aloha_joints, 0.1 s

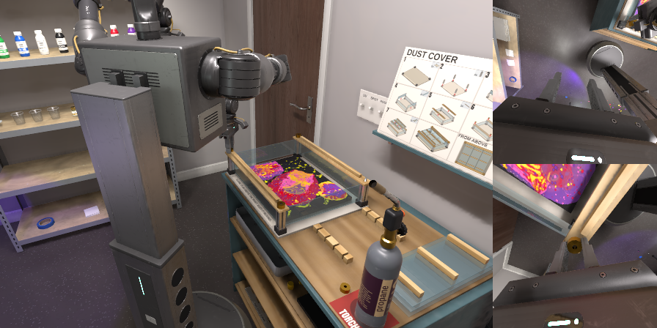R joints 82 -3 -109 86 -71 -7 84, 454 14 973, 0 1 -100, -100 -10 -1, 25. L joints 142 38 -130 119 -67 32 -54, 452 302 1303, 0 0 -100, -60 -80 0, 50. Torso joints 916. Base. Camera -634 -643 1588, 77 41 -48, 45 -89 -3
[2.480, 0.657, -2.274, 2.073, -1.176, 0.563, -0.936, 0.45, 1.425, -0.061, -1.899, 1.505, -1.236, -0.130, 1.470, 0.23, 0.916, 0.000, 0.000, 0.000]

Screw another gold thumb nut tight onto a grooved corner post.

[2.481, 0.657, -2.273, 2.072, -1.176, 0.564, -0.935, 0.45, 1.418, -0.059, -1.887, 1.495, -1.249, -0.128, 1.956, 0.15, 0.916, 0.000, 0.000, 0.000]
